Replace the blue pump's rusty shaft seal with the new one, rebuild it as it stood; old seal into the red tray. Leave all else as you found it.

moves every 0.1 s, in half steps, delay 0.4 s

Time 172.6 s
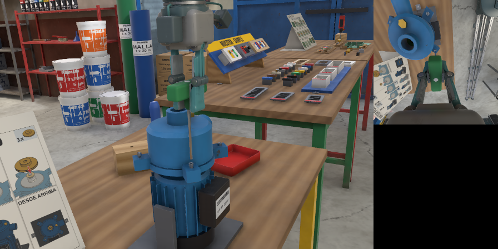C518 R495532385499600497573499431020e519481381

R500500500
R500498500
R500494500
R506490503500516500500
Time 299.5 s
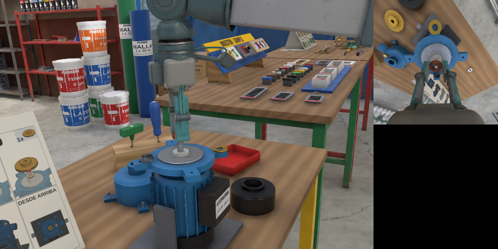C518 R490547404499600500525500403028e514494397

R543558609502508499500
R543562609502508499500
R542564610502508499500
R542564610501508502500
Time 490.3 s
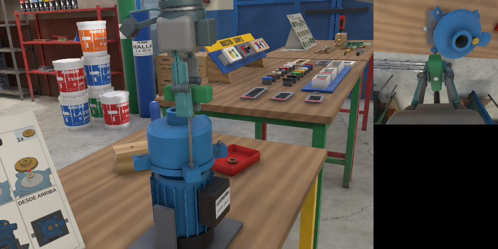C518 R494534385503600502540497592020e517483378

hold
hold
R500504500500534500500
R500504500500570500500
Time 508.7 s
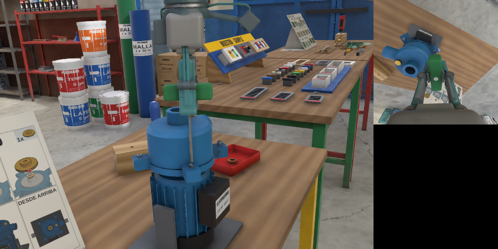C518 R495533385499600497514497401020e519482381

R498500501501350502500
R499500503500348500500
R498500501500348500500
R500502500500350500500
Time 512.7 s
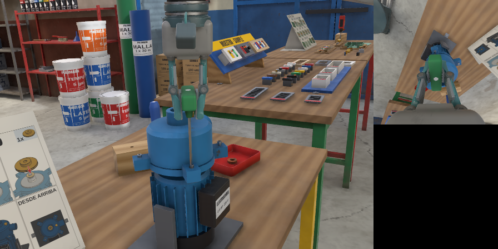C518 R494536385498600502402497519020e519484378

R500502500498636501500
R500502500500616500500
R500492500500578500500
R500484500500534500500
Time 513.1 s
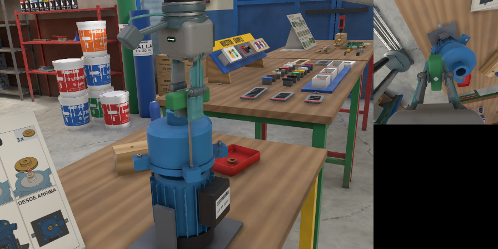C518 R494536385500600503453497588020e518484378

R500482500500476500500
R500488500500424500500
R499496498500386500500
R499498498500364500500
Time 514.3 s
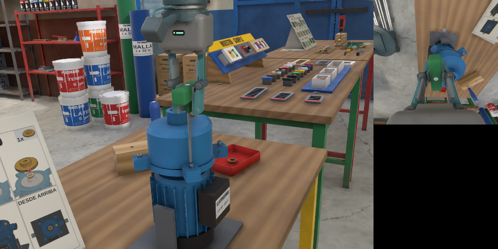C518 R494533384498600502401497517020e519482378

R501498502500350500500
R501500502500348500500
R501500502500348500500
R500500500500350500500
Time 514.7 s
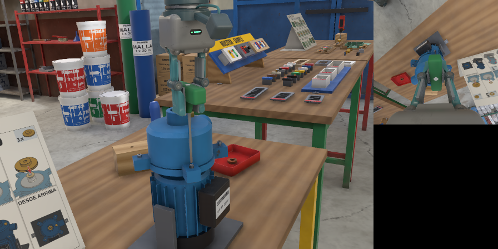C518 R494533384497600499424497435020e520482379

R500500500500350500500
R500500500500350500500
R500500500500350500500
R500500500500350500500
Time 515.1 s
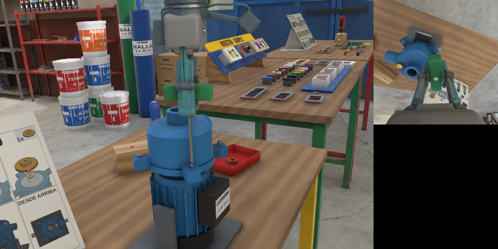C518 R494533385499600497503497400020e519482380

R500498500500350500500
R501498502500348500500
R498500501500348500500
R498500501500350500500
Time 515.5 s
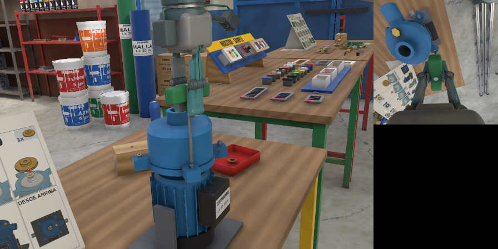C518 R494533385501600497579497438020e517482381

R500502500500350500500
R500504500498352501500
R500504500498368501500
R500506500500392500500
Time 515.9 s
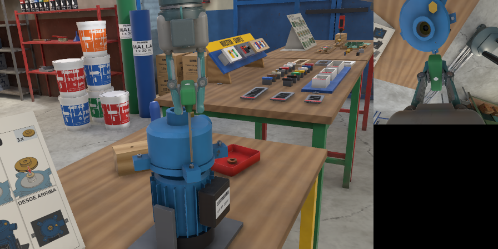C518 R494533385503600499598497522020e516482380

R500510500500432500500
R500514500500466500500
hold
hold
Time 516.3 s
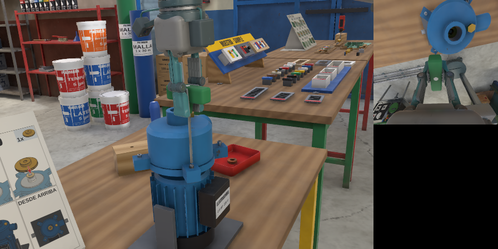C518 R494534385503600501553498585020e517483379

hold
hold
R500506500500534500500
R500508500500570500500
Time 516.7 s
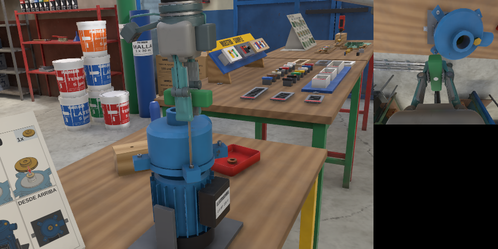C518 R494536385502600501540498592020e517484379

R500508500500608500500
R500508500500632500500
R500508500499646498500
R500508500499650498500
R502508499499652498500
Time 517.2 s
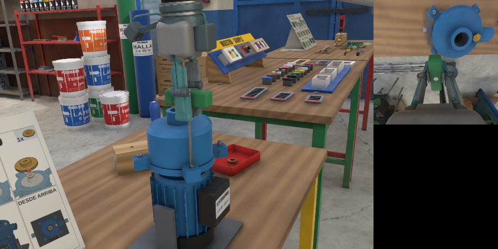C518 R494536385502600501560498580020e517484379

R502508499500652500500
R502508499499654498500
R502508499499654498500
R500508500499652498500
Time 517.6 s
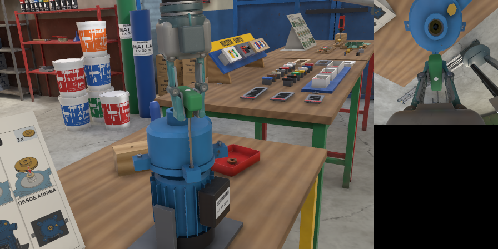C518 R494536385502600499600498510020e517484380

R502508499499652498500
R501508497497652499500
R499508498497652499500
R499508498497652499500
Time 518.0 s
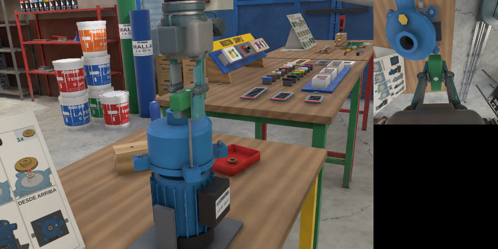C518 R494536385500600498570499429020e518484380

R499508498497652499500
R499508498497654499500
R499508498497654499500
R499508498497654499500
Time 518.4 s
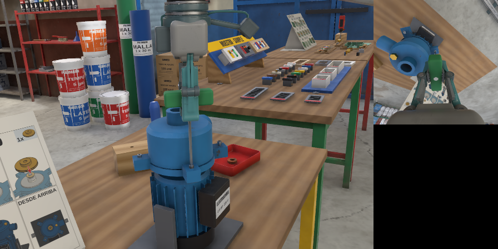C518 R494536385498600499490498401020e520484380

R499508498498652501500
R499508498498652501500
R499508498498652501500
R499508498497652499500
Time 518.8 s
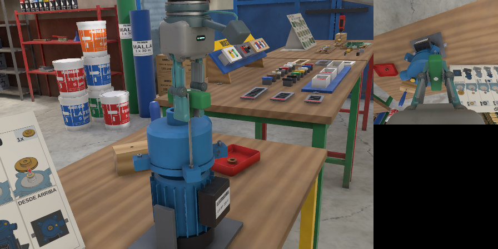C518 R494536385497600501417498445020e520484379

R497508499498652501500
R500508500498654501500
R500508500500650500500
R500508500500638500500
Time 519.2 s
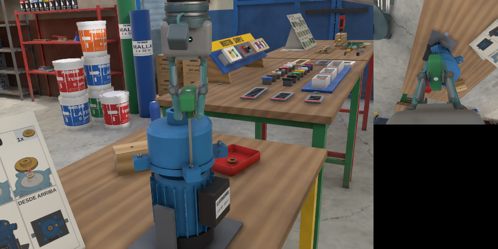C518 R494536385498600503404497529020e519484378

R499510498499618498500
R500510500500580500500
hold
hold
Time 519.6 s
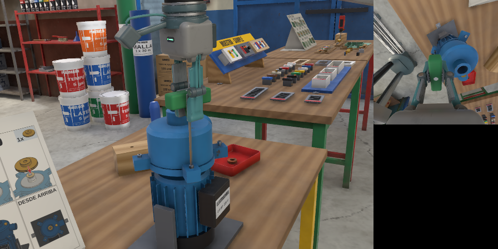C518 R494536385500600503461497592020e518484378

R500508500499506498500
hold
hold
hold
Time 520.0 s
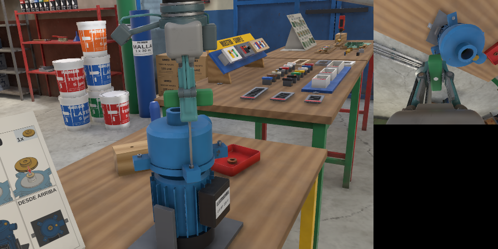C518 R494536385501600503503497600020e517484378

R500502500
R500496500
R500488500
R500482500500496500500
R505478501500472500500
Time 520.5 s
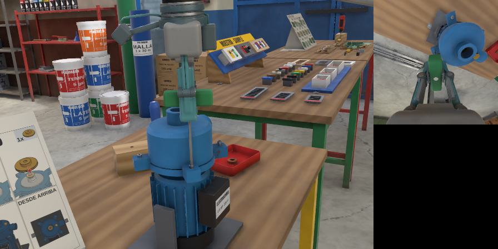C518 R494536385501600502505498600020e517484378

R512484505500440500500
R517492509500406500500
R522492510500380500500
R525490511500364500500
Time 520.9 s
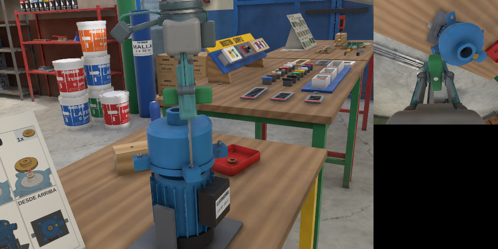C518 R495533385502600502500498600020e517482378

R526490513500358500500
R526492513500356500500
R526492513500356500500
R526492513500356500500
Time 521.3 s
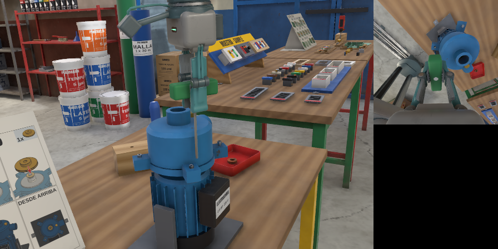C518 R498532386500600503441498581020e521481379

R526492513500356500500
R526492513500356500500
R527492514500354500500
R525492515500354500500
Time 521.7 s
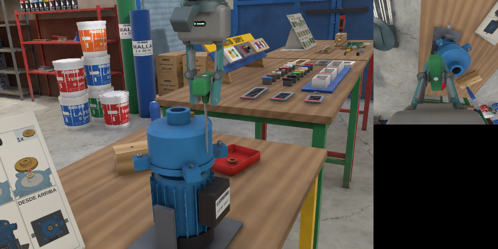C518 R502530388498600502400497510020e527480381

R522492517500354500500
R516494519502356499500
R509496523502356499500
R504498526500356500500
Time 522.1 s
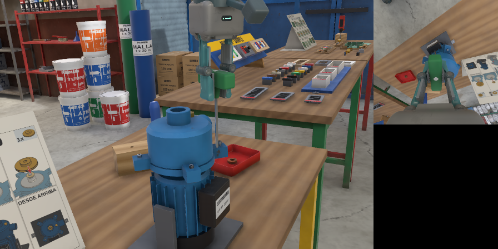C518 R507529391497600499427497431020e532479384

R501500530500356500500
R499500531500356500500
R498500529500354500500
R498498529500354500500
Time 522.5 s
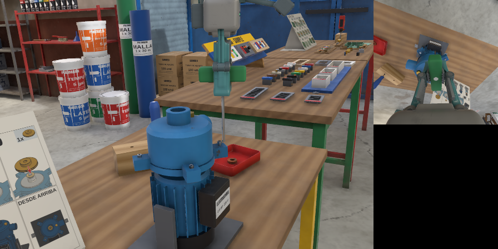C518 R509528394499600498503498400020e533478388

R498500529500356500500
R498500529500356500500
R498500529500356500500
R498500529500356500500
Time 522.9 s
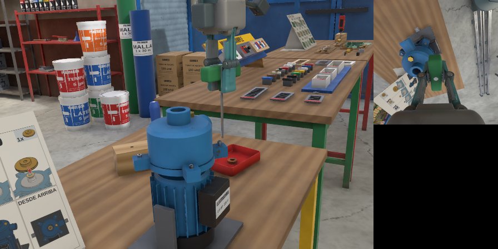C518 R509528399501600497577497437020e531478393

R498498529500360500500
R498500524501378502500
R498500520501402502500
R500500512500438500500
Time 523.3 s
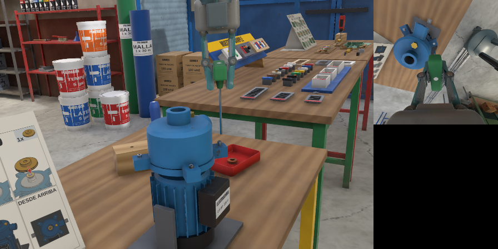C518 R508528404503600499599497516020e529478397

hold
hold
hold
hold
